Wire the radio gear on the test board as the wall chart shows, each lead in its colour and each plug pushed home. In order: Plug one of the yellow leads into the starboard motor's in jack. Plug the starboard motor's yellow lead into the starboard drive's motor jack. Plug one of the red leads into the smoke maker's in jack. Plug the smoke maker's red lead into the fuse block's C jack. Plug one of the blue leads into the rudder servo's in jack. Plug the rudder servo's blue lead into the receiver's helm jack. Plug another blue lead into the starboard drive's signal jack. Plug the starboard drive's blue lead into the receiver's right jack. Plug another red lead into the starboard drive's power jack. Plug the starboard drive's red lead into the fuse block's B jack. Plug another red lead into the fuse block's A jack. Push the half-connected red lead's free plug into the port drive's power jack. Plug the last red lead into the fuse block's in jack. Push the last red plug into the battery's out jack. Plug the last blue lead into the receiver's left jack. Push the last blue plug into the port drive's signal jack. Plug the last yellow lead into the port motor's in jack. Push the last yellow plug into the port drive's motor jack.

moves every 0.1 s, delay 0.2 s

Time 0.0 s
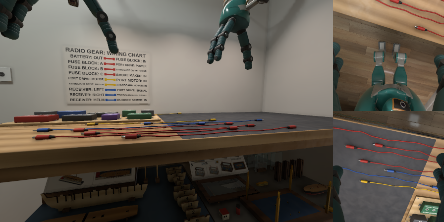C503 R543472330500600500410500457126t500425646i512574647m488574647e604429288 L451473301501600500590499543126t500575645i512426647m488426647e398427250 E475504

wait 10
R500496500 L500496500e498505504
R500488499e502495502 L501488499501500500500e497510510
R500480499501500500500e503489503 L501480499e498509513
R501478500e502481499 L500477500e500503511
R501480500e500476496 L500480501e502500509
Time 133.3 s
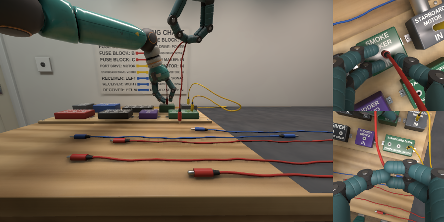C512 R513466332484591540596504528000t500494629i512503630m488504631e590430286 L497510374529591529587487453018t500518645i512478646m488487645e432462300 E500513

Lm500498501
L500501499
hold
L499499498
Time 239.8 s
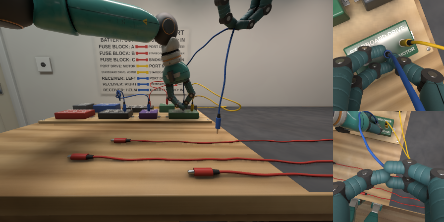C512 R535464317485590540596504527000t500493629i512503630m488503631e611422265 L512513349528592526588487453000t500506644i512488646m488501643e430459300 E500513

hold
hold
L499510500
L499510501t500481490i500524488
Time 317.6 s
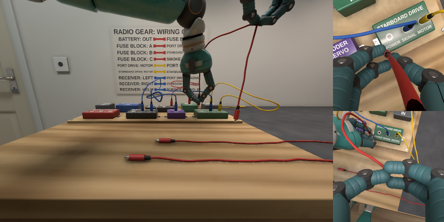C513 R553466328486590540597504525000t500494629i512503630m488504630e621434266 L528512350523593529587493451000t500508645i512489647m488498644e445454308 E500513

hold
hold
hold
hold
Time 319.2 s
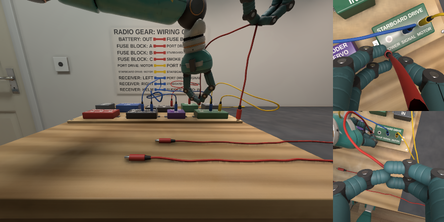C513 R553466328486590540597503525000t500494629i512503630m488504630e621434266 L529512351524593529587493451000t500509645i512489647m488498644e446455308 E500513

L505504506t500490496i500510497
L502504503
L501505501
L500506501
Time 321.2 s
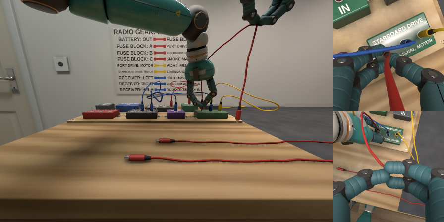C513 R553466328486590540597503525000t500494629i512503630m488504630e621434266 L533517355525592529587492451000t500507644i512488648m488498644e450459308 E500513

L501503500
L501505499
L501509499
L501511500
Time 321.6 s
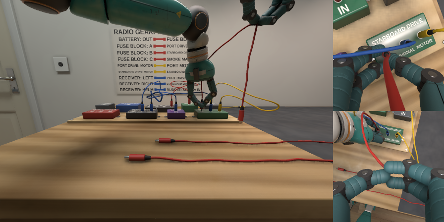C513 R553466328486590540597503525000t500494629i512503630m488504630e621434266 L533517355525592530587492451000t500506643i512488648m488501643e451459308 E500513

hold
L500508499499500500500
hold
hold
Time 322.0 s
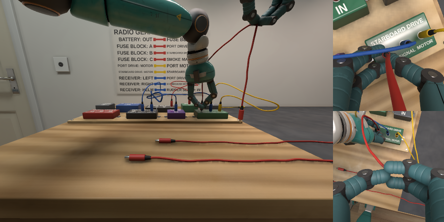C513 R553466328486590540597503525000t500494629i512503630m488504630e621435266 L533518355525592530587492451000t500505643i512488647m488501643e451459308 E500513

hold
hold
hold
hold
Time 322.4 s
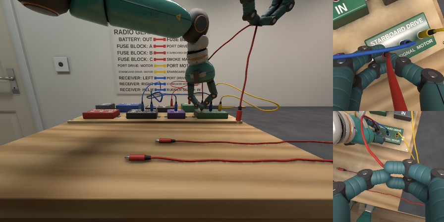C513 R553466328486590540597503525000t500494629i512503630m488504630e621435266 L534518355525592530587492451000t500505643i512487647m488501643e451459308 E500513

hold
hold
hold
hold
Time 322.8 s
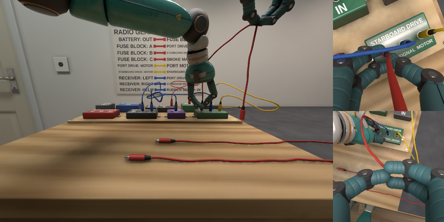C513 R553466328486590540597503525000t500494629i512503630m488504630e621434266 L534518355525592530587492451000t500505643i512487647m488501643e451459308 E500513

hold
hold
L500508499
L500508498
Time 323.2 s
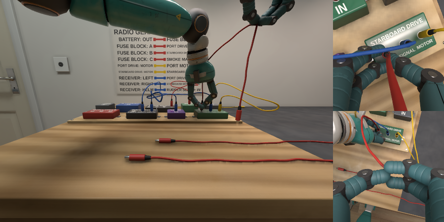C513 R553466328486590540597503525000t500494629i512503630m488504630e621434266 L534518355525592530587492451000t500505643i512487647m488501643e451459308 E500513

L501509498
L501509498
Le502500500
hold
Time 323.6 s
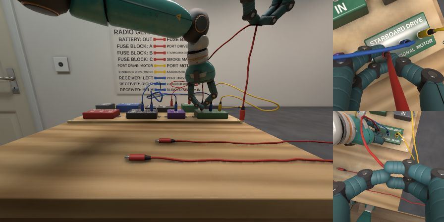C513 R553466328486590540597503525000t500494629i512503630m488504630e621434266 L534518355525592530587492451000t500505643i512487647m488501643e451459308 E500513

hold
L500508499
L499508500
hold
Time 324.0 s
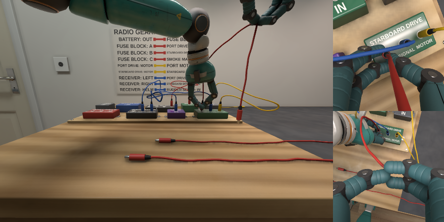C513 R553466328486590540597503525000t500494629i512503630m488504630e621434266 L534518355525592531587492451000t500505643i512487647m488501643e451458308 E500513

L499508500
hold
hold
hold
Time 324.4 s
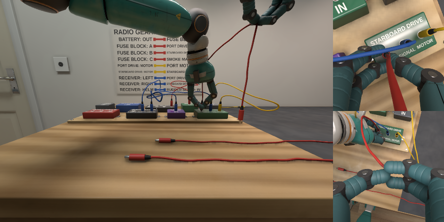C513 R553466328486590540597503525000t500494629i512503630m488504630e621434266 L533518355525592530587492451000t500505643i512488647m488501643e451458308 E500513

hold
hold
hold
hold
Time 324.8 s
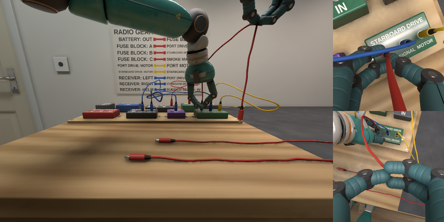C513 R553466328486590540597503525000t500494629i512503630m488504630e621434266 L533518355525592530587492451000t500505643i512488647m488501643e451458308 E500513

hold
hold
hold
hold
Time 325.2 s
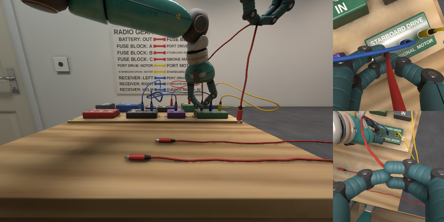C513 R553466328486590540597503525000t500494629i512503630m488504630e621434266 L533518355525592530587492451000t500505643i512488647m488501643e451458308 E500513

hold
hold
hold
hold
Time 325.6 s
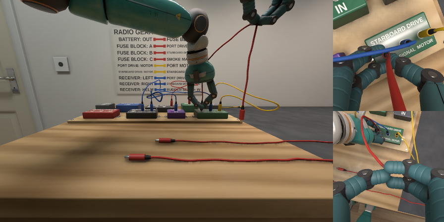C513 R553466328486590540597503525000t500494629i512503630m488504630e621434266 L533518355525592530587492451000t500505643i512488647m488501643e451458308 E500513

hold
hold
hold
hold
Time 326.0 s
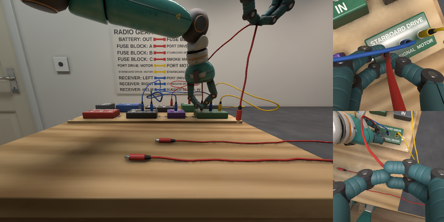C513 R553466328486590540597503525000t500494629i512503630m488504630e621434266 L533518355525592530587492451000t500505643i512488647m488501643e451458308 E500513

L500508500
L500509501
hold
L500507502
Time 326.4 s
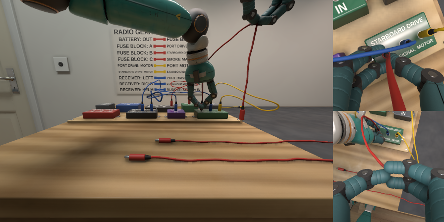C513 R553466328486590540597503525000t500494629i512503630m488504630e621434266 L533518355525592530587492451000t500505643i512487647m488501643e451458308 E500513

hold
hold
L500506500
hold
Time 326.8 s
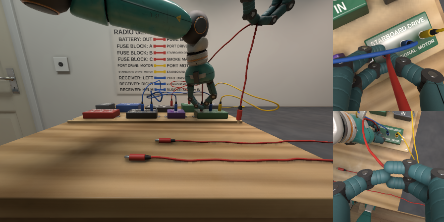C513 R553466328486590540597503525000t500494629i512503630m488504630e621434266 L533519355525592530587492451000t500505643i512487647m488501643e451459308 E500513

L500505499
L500505498
hold
hold
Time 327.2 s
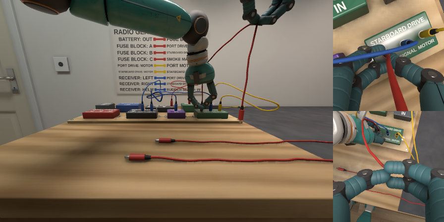C513 R553466328486590540597503525000t500494629i512503630m488504630e621434266 L533519355525592530587492451000t500505643i512487647m488501643e451459308 E500513

hold
hold
hold
hold
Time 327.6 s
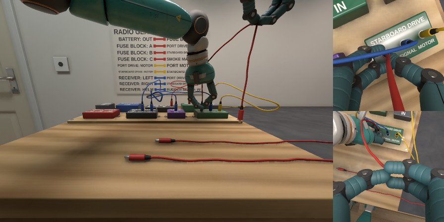C513 R553466328486590540597503525000t500494629i512503630m488504630e621434266 L533519355525592530587492451000t500505643i512487647m488501643e451459308 E500513

hold
hold
L500506499
L500507499
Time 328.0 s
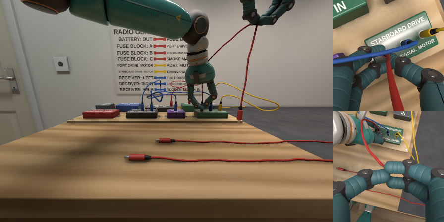C513 R553466328486590540597503525000t500494629i512503630m488504630e621434266 L533519355525592530587492451000t500505643i512487647m488501643e451459308 E500513

hold
hold
hold
hold
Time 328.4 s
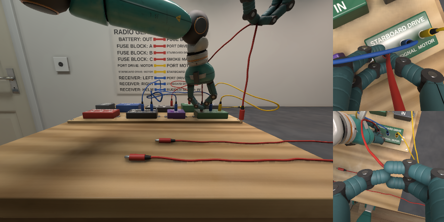C513 R553466328486590540597503525000t500494629i512503630m488504630e621434266 L533519355525592530587492451000t500505643i512487647m488501643e451459308 E500513

L500504499
L500502499
L501499499
L501497499
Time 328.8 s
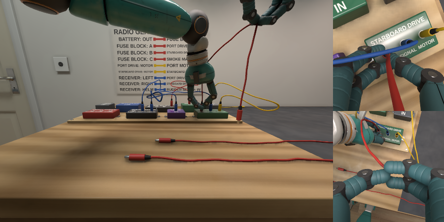C513 R553466328486590540597503525000t500494629i512503630m488504630e621434266 L533519355525592530587492451000t500505643i512487647m488501643e451459308 E500513

hold
hold
hold
hold
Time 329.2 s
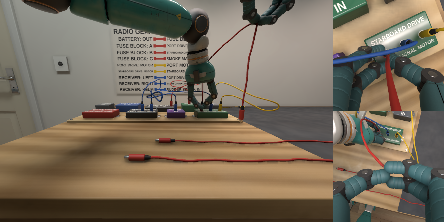C513 R553466328486590540597503525000t500494629i512503630m488504630e621434266 L533518355525592529587492451000t500505643i512487648m488501643e451458308 E500513

hold
hold
hold
Lt500482490i500522490m500508496
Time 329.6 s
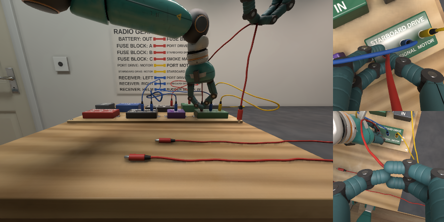C513 R553466328486590540597503525000t500494629i512503630m488504630e621434266 L533518355525592529587492451000t500505643i512487648m488501643e451459308 E500513

Lt500495496i500511494m500497500
Lt500509501i500499498m500485503
Lt500515502i500494499m500482503
Lt500516502i500494499m500484503
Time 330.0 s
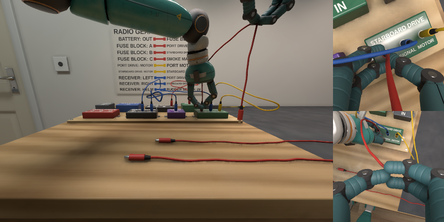C513 R553466328486590540597503525000t500494629i512503630m488504630e621434266 L533518355525592529587492451000t500506643i512486647m488499643e451459308 E500513

Lt500510502i500495500
Lt500503501i500498500m500496501
L499501501
Lt500499500i500501500
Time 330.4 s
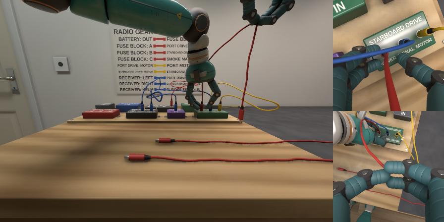C513 R553466328486590540597503525000t500494629i512503630m488504630e621434266 L534518355525592529587492451023t500521645i512480646m488482646e451458308 E500513

hold
hold
hold
L499499498
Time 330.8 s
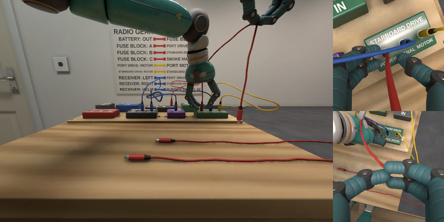C513 R553466328486590540597503525000t500494629i512503630m488504630e621434266 L533518355525592529587492451023t500521646i512481646m488481647e451458308 E500513

L497497495
L496493492
L494490488
L492487484
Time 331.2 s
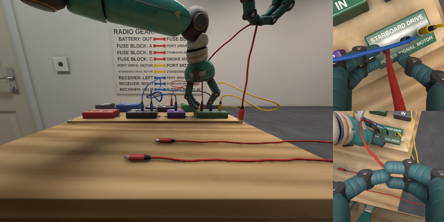C513 R553466328486590540597504525000t500494629i512503630m488504630e621434266 L533517353525592529587492451022t500521646i512481646m488481647e450458308 E500513

L490485482
L492488485
L496495492
hold
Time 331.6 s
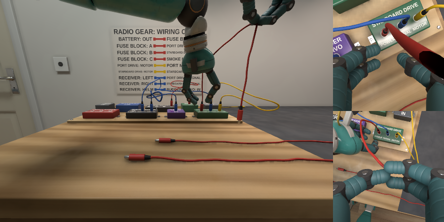C513 R553466328486590540597504525000t500494629i512503630m488504630e621434266 L529511346525592530587492451022t500521646i512481646m488481647e444453307 E500513

hold
hold
hold
hold
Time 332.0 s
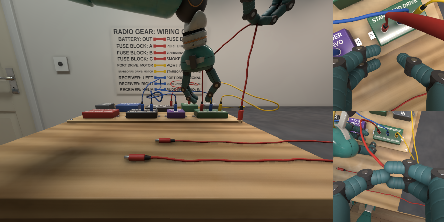C513 R553466328486590540597504525000t500494629i512503630m488504630e621434266 L528511345525592529587492451022t500521646i512481646m488481647e443452307 E500513

hold
hold
hold
hold
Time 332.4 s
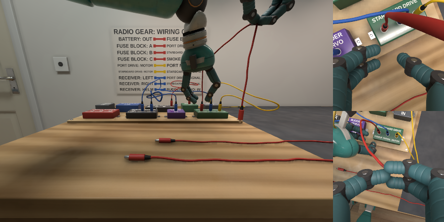C513 R553466328486590540597503525000t500494629i512503630m488504630e621434266 L529511345525592529587492451022t500521646i512481646m488481647e443452307 E500513

hold
hold
hold
hold
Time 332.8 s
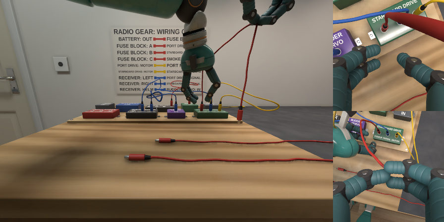C513 R553466328486590540597503525000t500494629i512503630m488504630e621434266 L529511345525592529587492451022t500521646i512481646m488481647e443452307 E500513

hold
hold
R500505500 L493483499501500499500t500501500i500498500m500498500
R500510500 L487468497502501497500
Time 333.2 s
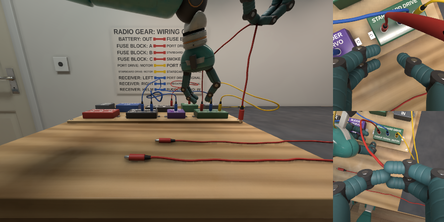C513 R553466328486590540597503525000t500494629i512503630m488504630e621434266 L529511345525592529587492451022t500521646i512481646m488481647e443452307 E500513

R499512499 L486467491502501496500
R499511499 L489476483501501496500t500501500
R499509500 L493486475501502496500
R498508500 L497495467501502496500
